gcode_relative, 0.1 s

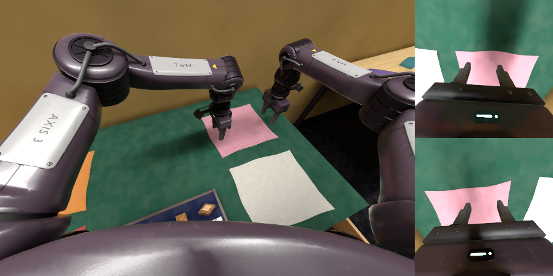R 609 -285 880, -1 0 -100, -93 -36 0, 60. L 519 -47 882, 0 0 -100, 93 36 0, 60. Base. Head 0 54. Camera 130 -2 1386, 58 0 -82, 0 -100 0

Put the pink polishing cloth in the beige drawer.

T1 G91 G1 X2.3 Y0.4 Z-1.6
T2 G91 G1 X2.1 Y0.9 Z-1.6
